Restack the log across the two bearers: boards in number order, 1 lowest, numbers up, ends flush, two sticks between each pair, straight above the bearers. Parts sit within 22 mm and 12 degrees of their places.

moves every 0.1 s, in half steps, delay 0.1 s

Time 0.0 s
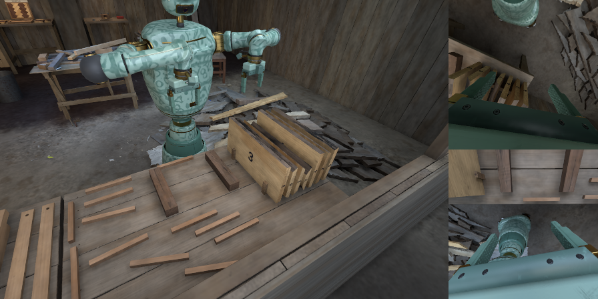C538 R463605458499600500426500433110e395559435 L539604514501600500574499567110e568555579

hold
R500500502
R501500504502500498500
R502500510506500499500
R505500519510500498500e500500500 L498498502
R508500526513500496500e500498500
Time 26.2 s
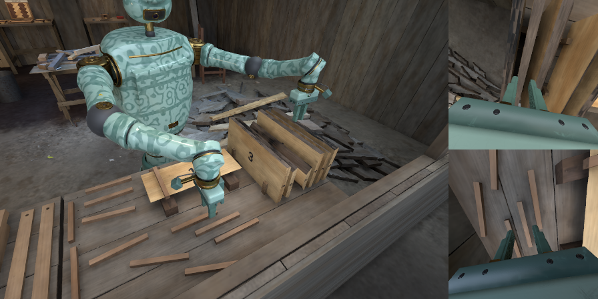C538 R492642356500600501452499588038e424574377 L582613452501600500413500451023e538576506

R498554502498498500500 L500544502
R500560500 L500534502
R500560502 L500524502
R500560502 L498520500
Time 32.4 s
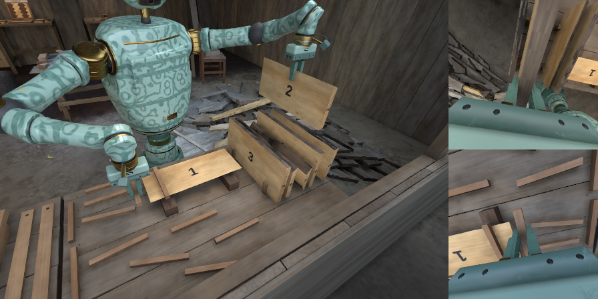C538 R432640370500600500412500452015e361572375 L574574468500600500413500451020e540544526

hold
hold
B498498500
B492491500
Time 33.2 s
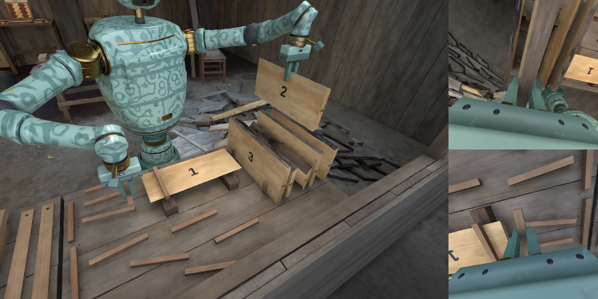C538 R422640368500600500413500451015e349572373 L563574466500600500413500451020e528544524

B484481500
B492491500
hold
hold
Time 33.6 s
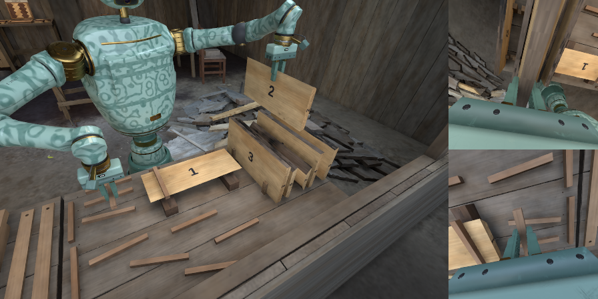C538 R413640367500600500413500451015e342572372 L554574465500600500413500451020e521544523

hold
hold
hold
hold
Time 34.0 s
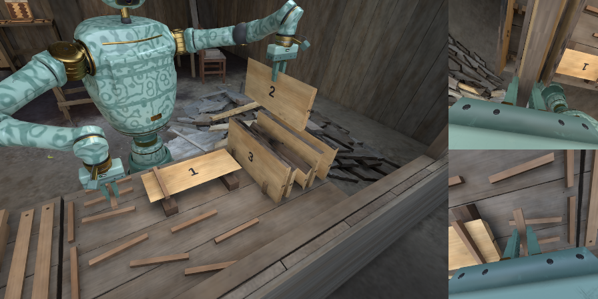C538 R414640367500600500413500451015e343572372 L556574465500600500413500451020e522544523

hold
hold
hold
R505498505
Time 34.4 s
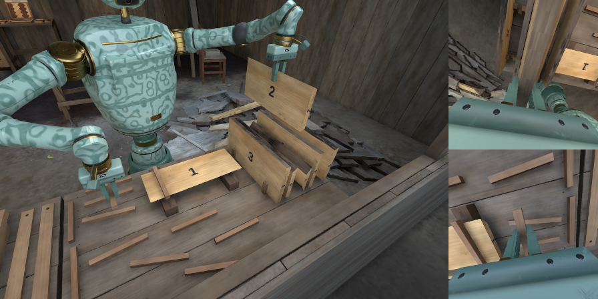C538 R414640367500600500413500451015e342572372 L556574465500600500413500451020e522544523

R517498511
R544498527
R572500542
R597500556
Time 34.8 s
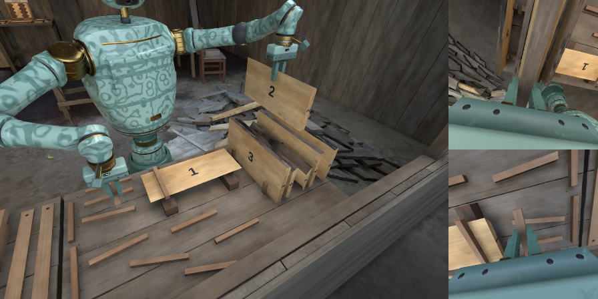C538 R420640370500600500413500451015e351575371 L555574465500600500413500451020e521544523

R608500561
R613500564500500498500
R615504567
R615506567
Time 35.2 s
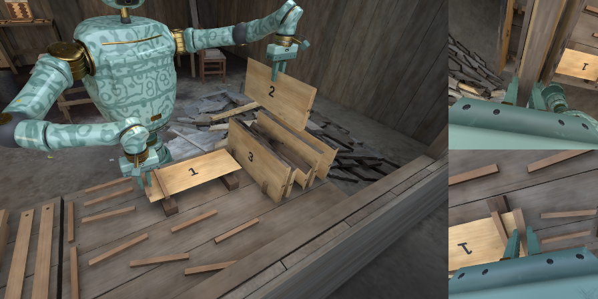C538 R443640383499600500413500451015e375580371 L556574465500600500413500451020e521544523

R615508567
R613508566
R613508566
R613508566
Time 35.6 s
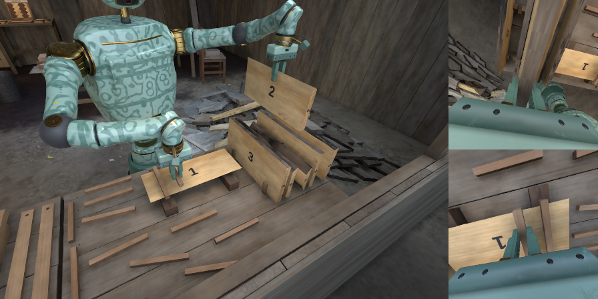C538 R464642395499600500413499451015e394582376 L556574465500600500413500451020e521544523

R615510567
R615512567
R610514562
R597518556
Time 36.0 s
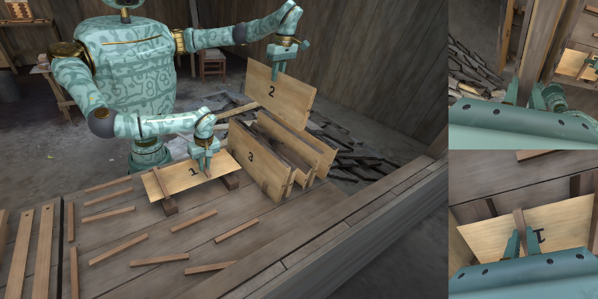C538 R491645410499600500413499451015e423583398 L556574465500600500413500451020e521544523

R578522545
R548524528
R522522514
R506514501500500498500
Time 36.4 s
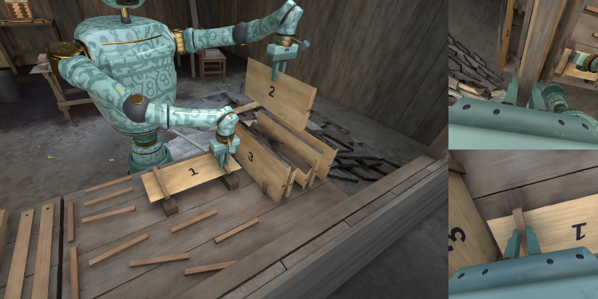C538 R505649419500600500413500451015e434582414 L556574465500600500413500451020e521544523

R500506498502500500523
R498504498500500500500
hold
hold
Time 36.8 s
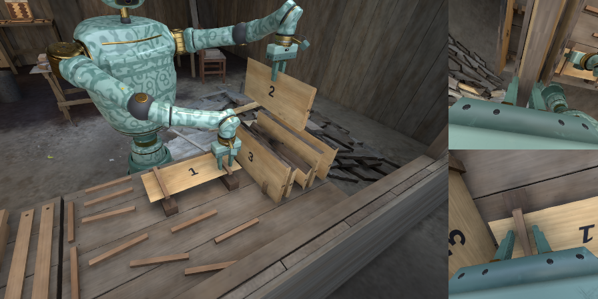C538 R506651419500600500413500451038e434582416 L555574465500600500413500451020e521544523

R498496500
R498490500 L490492498498496502500
R498482500 L481494495497492508500
R493470495502504498500 L458492485491482517500
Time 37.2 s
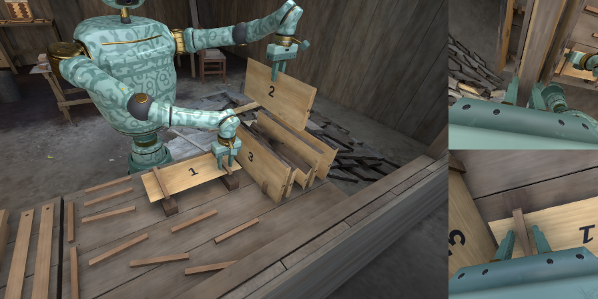C538 R506650418500600500413500451038e434582415 L555574465499600499414499449020e522544524

R488462488505512497500 L432492471484472524500
R473468465509526495500 L407490459478466527500
R456480443513542494500 L390492450475466529500
R442490420515550492500 L381490443475466529500
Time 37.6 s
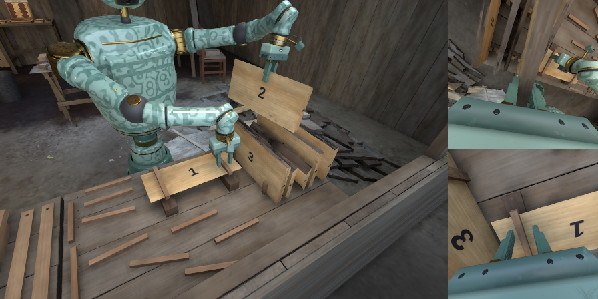C538 R504644415502600503409503459038e430581407 L543574459486598487426481436020e522545527

R433496409517554493500 L376490438474466526500
R430500402517556493500 L374490438472464526500
R430502402517556493500 L378490440470466524500
R430504402518556491500 L385498444468466521500
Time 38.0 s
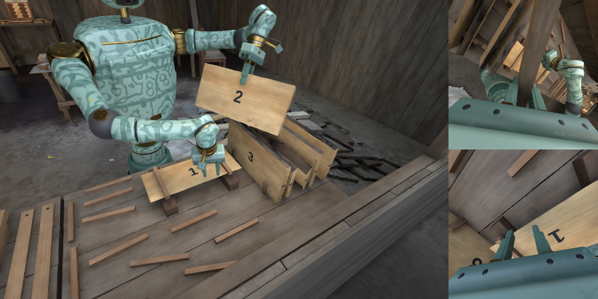C538 R491643397510599512401511497038e412585388 L519573446477590462450456425020e523551533

R431504400518556491500 L393510447467466519500
R431506400518556491500 L406530457469470517500
R431506400517556493500 L420544469469472515500
R433504400517556493500 L436556480472474512500
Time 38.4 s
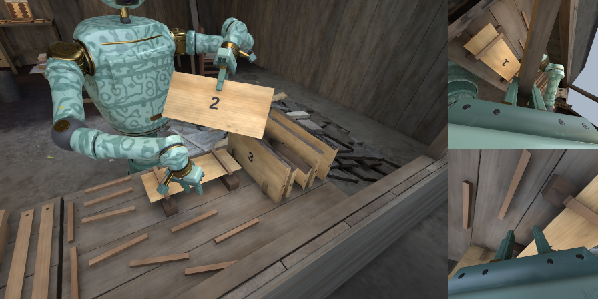C538 R475645373525595518411515544038e388587376 L496578433482574435479432430020e523562535

R433502398518556491500 L446558485472476508500
R431504398518554491500 L453558491473478506500
R431506398518554491500 L459556494473480506500
R433506398515556492500 L464556498475480504500
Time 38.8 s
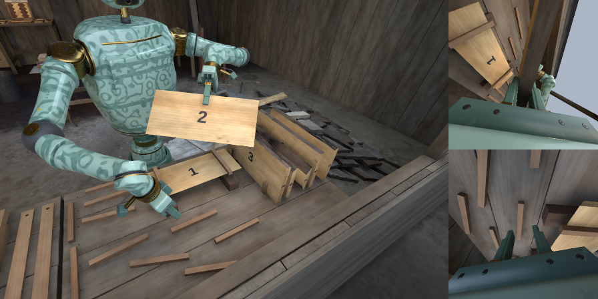C538 R461646352538591518436511576038e374587373 L486591429494558419495419442020e521578536

R433506400515556492500 L465554501473480502500
R439508410515554492500 L467552501473480502500
R449514425515548492500 L469552501474480500500
R467514450509534493500 L473552502474480498500
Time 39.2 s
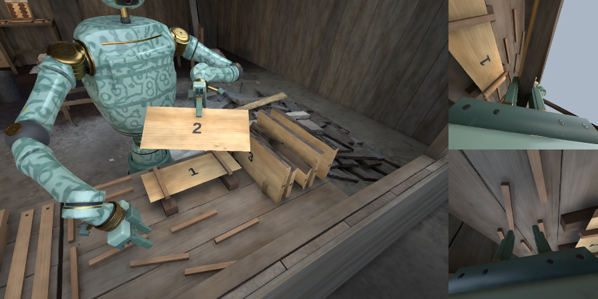C538 R450647334547587513467504594038e368587373 L480602429506545411503411455020e515593537

R484514475505520497500 L473550504476480498500
R493508491 L471550502476480498500
R498504500 L471550502476478496500e421574516
L468552499475478494500e419566512
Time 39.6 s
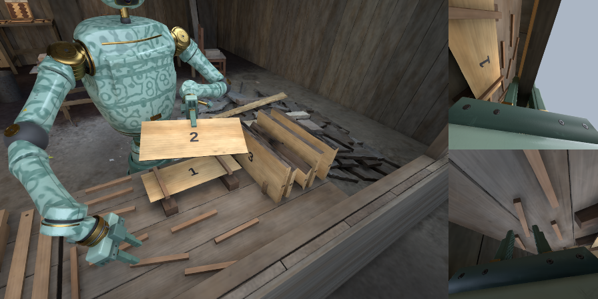C538 R445650327552585508484500599038e367588373 L475613429522530407507405471020e500613540

R500500502 L466552499475478492500e418558507
L466556497475478490500e413552503
L468560497477478490500e417542497
L474564498481482491500e432530493
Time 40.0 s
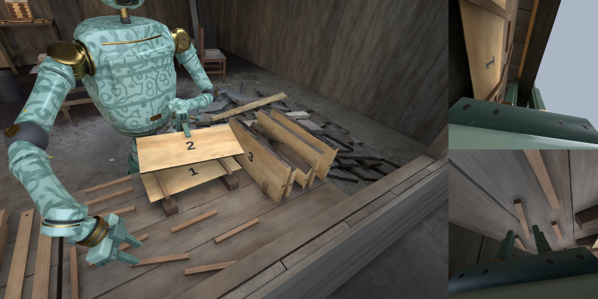C538 R445651327552585508484500599038e367588373 L469625428540512409505401489020e481626541

L480560499487488492500e453518491
L492538501493494493500
L498518502
L500504502496500497500
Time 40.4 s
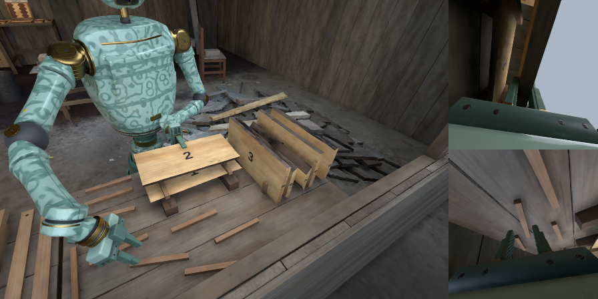C538 R445651327552585508484500599038e367588373 L465638428549502413501400498020e470631539

hold
hold
L500492500494500497500
hold
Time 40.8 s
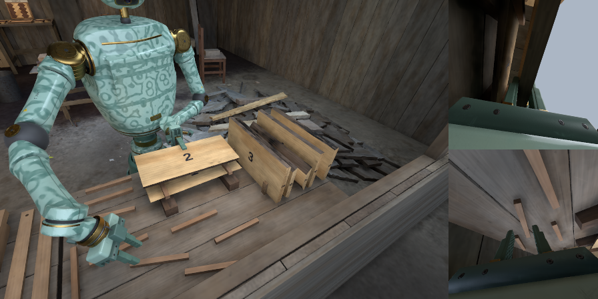C538 R445651327552585508484500599038e367588373 L465639428549502413501400498020e470631539

L500494500494500497500
L500494502
hold
L500494500
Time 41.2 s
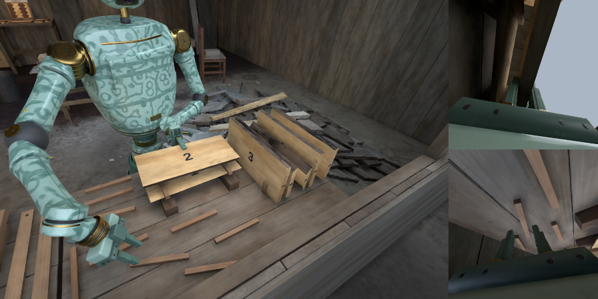C538 R445651327551585508484500599038e367588373 L465639428549501413500400499020e470631539

R502504502 L505494495494498497500
R504512503 L508494485
R506528503 L516498474496496499500
R504544503502498500500 L519502467496494499500
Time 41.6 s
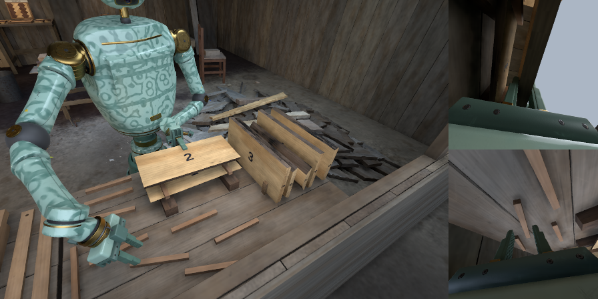C538 R446653327552585508484500599038e369589374 L466639426550500413500400500020e470631537

R502554502 L516510474
R500550502 L508516487496498497500
R500534502 L502522498
R500518502 L498518502
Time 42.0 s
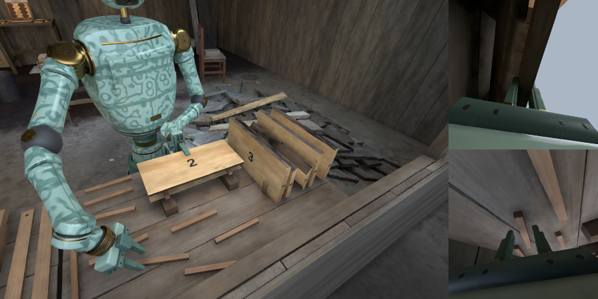C538 R446663327551585510483499598038e376593376 L469643421552500415500400500020e468631533

R500506500 L498512502
L498506502
L500502502
R500498500500500500462
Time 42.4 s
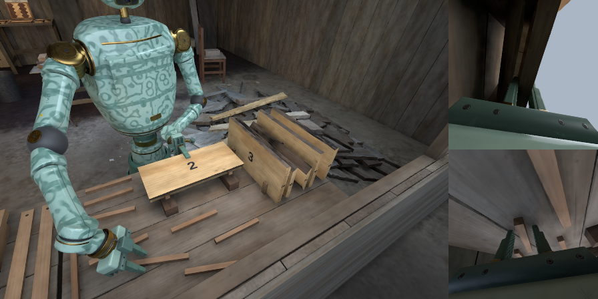C538 R446665327551585509483499599038e377593377 L469645421552499415498400500020e468631533

hold
hold
hold
hold
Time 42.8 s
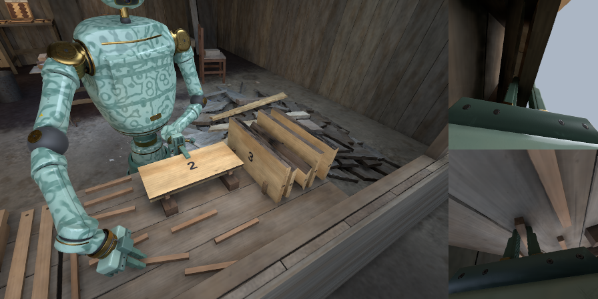C538 R446665327551585509483499599015e377593377 L469645421552499415498400500020e468631533

hold
L500498500496500499500
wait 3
R500490502 L500500502500500502510
R500476502 L500502502499500504505
R498444502496494499500 L497504506499502504500
R500412500494484499500 L492508515500508502500
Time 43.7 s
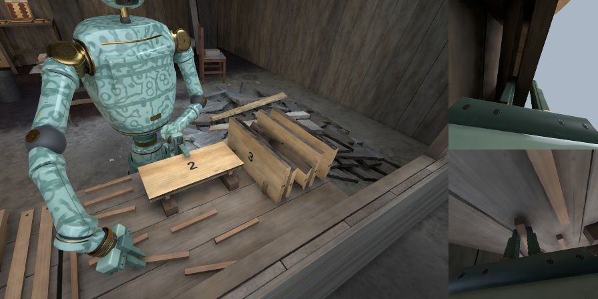C538 R446663327551585509483500599015e375593376 L469644421552500415499400500028e468631533

R499386504490462496500 L483504532500522500500
R500374510484442498500 L474506549500532500500
R505368521480430497500 L473500555498538500500
R511370534478424497500 L472496552500538500500
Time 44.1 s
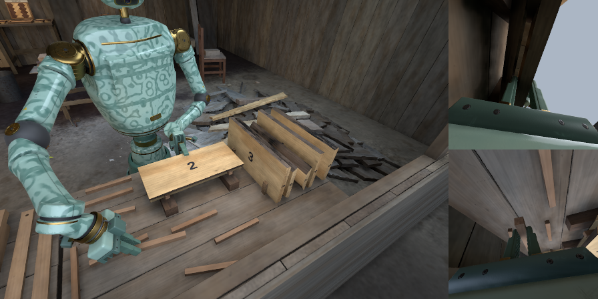C538 R446638328549586516454509588015e370582371 L465645428538500407500400500025e478628543

R518382551480422497500 L480474537502528500500
R528394569478422499500 L492450523502516498500
R534426580478422499500 L513432508509508495500e547470511
R535458584478422499500 L531426499517504493500e555462498
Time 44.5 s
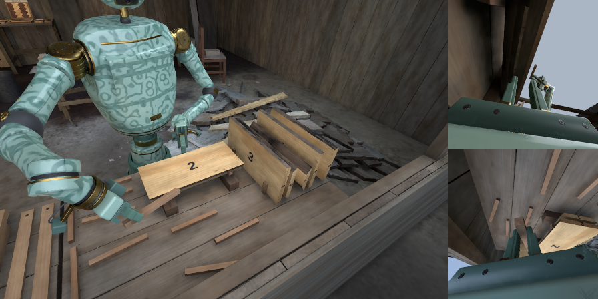C538 R450615340538589526416522549015e373575369 L462639435521502402499400498025e487622549

R537484585480422497500 L548428493524502488500e564452492
R538496583478422497500 L562436491528502486500e571442485
R536500582478422497500 L574442491531502485500e578430482
R536502581478422499500 L582446493533502485503e578418480
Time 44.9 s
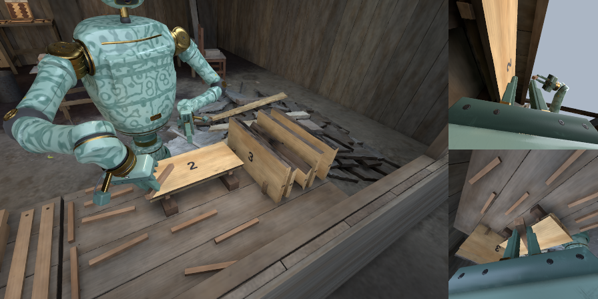C538 R458612357524593529404527493015e381576370 L473625433521518404491402480025e502610546

R536506579478422499500 L590446492533502485500e576406481
R535512576478424499500 L597448491533502485500e570396483
R530514567478424499500 L603450492535502485500
R523516558480424501500 L607458490537502484500
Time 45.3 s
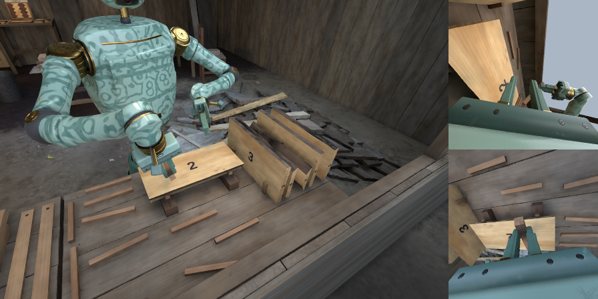C538 R465614373510597523424523439015e391578374 L493613431523537410480411458028e516589543

R519516547479422503500 L611472491539502482500
R518514541479422503500 L611486491541502482500
R516512539481422505500 L603496492545504483500
R516512539481422505500 L590502492549508481500
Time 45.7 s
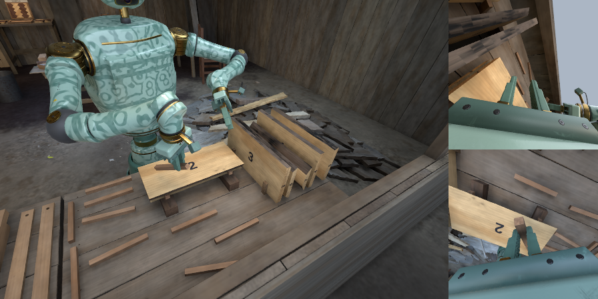C538 R469617381500599513463512408015e398579377 L513609430527555421470427438028e522574541

R520514544481422507500e542516529 L570506495553514482500
R523518550481424507500e544512529 L551506498555522486500
R527518559478424509500e546502529 L533506499554528490500
R531518563478422509500e548492532 L522504499552532494500
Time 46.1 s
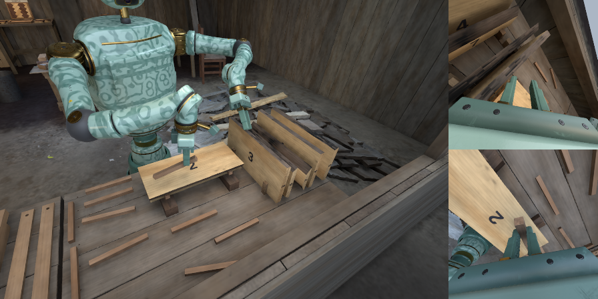C538 R473621392492600494525496403015e409581384 L530610428527580446454462420028e523558527

R532520568480424511500e549498538 L512504498549536500500
R532520570480424511500e546500540 L509502497546540503500
R532522570480424511500e544510543 L507506495543544509500
R536518570480422511500e541516549 L507506493541544512500
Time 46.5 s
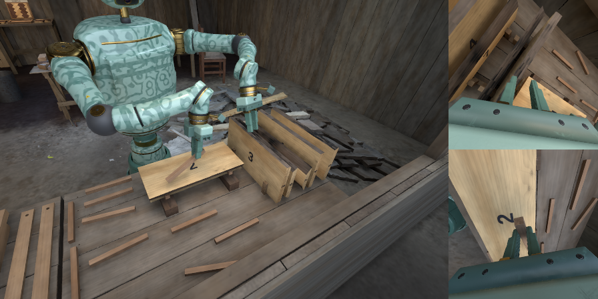C538 R480625406493597475573487433015e419581392 L533611428516595471433489427028e520553513

R536520570480422511500e539512549 L511510496541542512500
R536520570480422511500 L512510498537538512500
R536520570480422511500 L510512500525526508500
R538520571480422509500 L506514499514514504500
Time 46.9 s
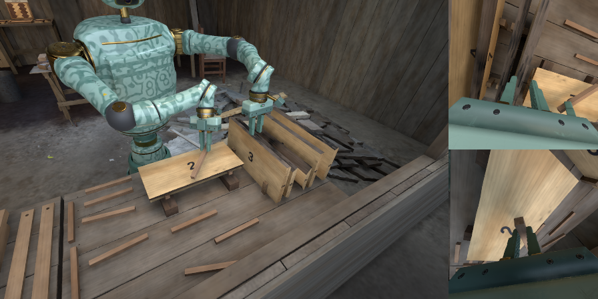C538 R487629419502592461597488477015e425583400 L535613427502600494416498445028e514554500

R536522568480422509500 L504510501506506501500
R531526560480428509500 L500506502
R524530542485442508500
R514532525489462504500
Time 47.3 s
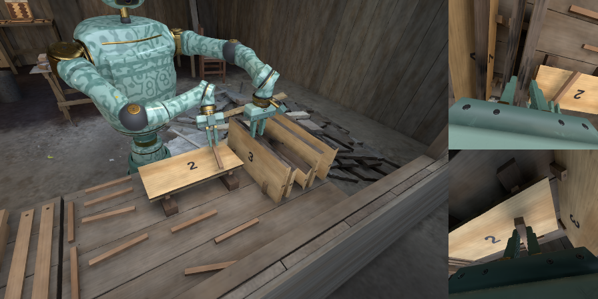C538 R495635434521586454593497537015e429591412 L536615427500600500413500451028e511556494

R506528511496480501500
R501522504 L500498500
R498512500
R498506500
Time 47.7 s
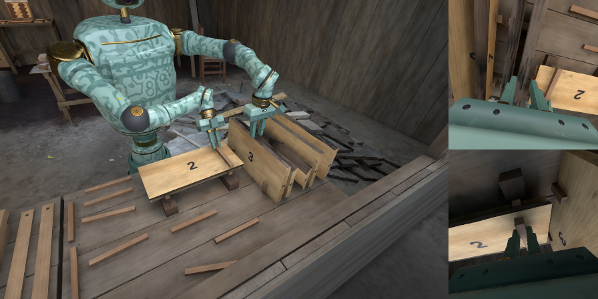C538 R496640436526585454587500549015e428592412 L536615427500600500413500451028e511556495

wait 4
L498500500
hold
hold
hold
R500500500500500500523
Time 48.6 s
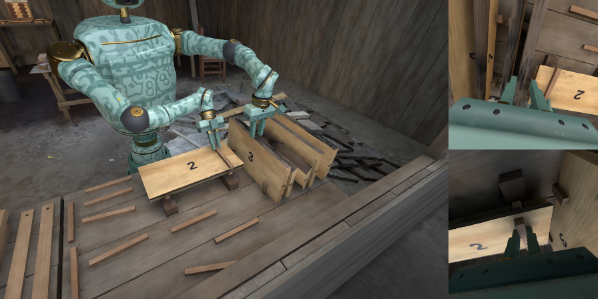C538 R496641436526585455587500549015e428593412 L536615427500600500413500451028e511556494

hold
hold
hold
R498494502
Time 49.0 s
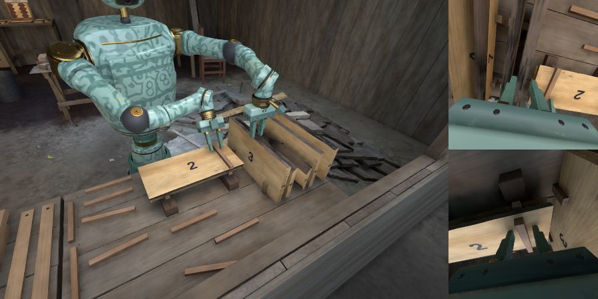C538 R496641436526585455587500549038e428593412 L536615427500600500413500451028e511556494

R498488502
R498478498500502500500
R497466491504508499500
R490466474513520496500
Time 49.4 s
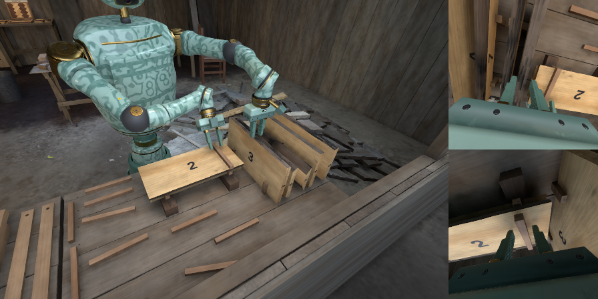C538 R496636435525586455588499547038e428591411 L536615427500600500413500451028e511556494

R479482450523536494500
R471496425530550492500
R466500408534556491500
R463502399534558489500
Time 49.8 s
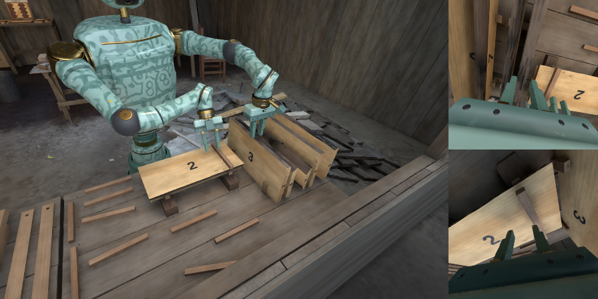C538 R491634421517592466598488516038e421591400 L536615427500600500413500451028e511556494

R462502395536558489500
R462502395536558489500
R466500393536558489500
R468502392536558489500
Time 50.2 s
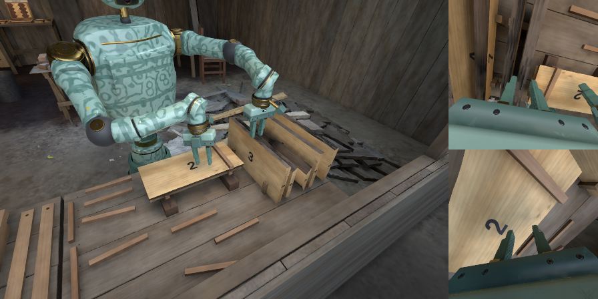C538 R484635402514597482595482476038e410592390 L536615427500600500413500451028e511556494

R471504390534558489500
R473518387534558489500
R475540391534556491500
R477558399532554491500
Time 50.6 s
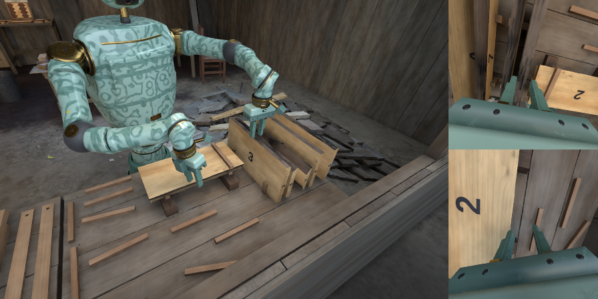C538 R478639376518598503571489431038e397592382 L536615427500600500413500451028e511556494

R479564412530550490500
R484556433522538491500
R490538460513522496500
R497520483504510499500
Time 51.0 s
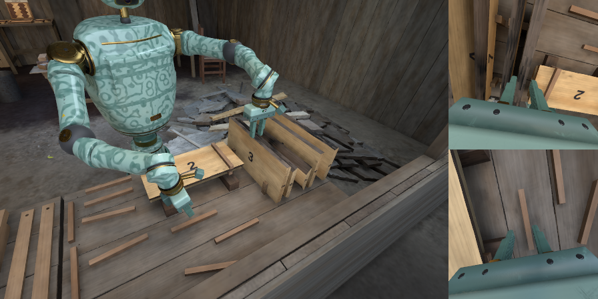C538 R475650361525596514549500413038e395595383 L536615427500600500413500451028e511556494

R501508496
hold
hold
hold
hold
